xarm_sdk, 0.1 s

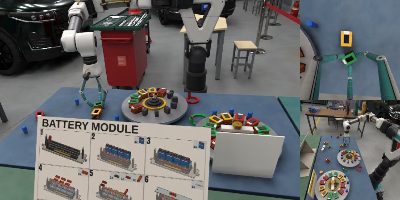R 338 -521 30, 0 0 -100, -56 -83 0, 44, tips 0 -28 200, 25 15 199, -25 14 200. Base. Camera 1280 -233 573, -87 -4 -49, -2 100 -4
arm.set_servo_cartesian([338.1, -520.6, 29.8, -180.0, 0.1, -34.2])
arm.set_gripper_position(215)
arm.move_thumb(0.0, -27.6, 199.9)
arm.move_index(25.5, 14.6, 199.4)
arm.move_middle(-24.7, 14.3, 199.6)
base.move(0.0, 0.0, 0.0)

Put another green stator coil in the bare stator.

arm.set_servo_cartesian([337.9, -521.0, 16.0, -179.9, 0.0, -34.2])
arm.set_gripper_position(137)
arm.move_thumb(0.0, -22.3, 199.4)
arm.move_index(18.5, 10.3, 199.4)
arm.move_middle(-19.7, 10.9, 199.6)
base.move(0.1, -0.2, 0.0)
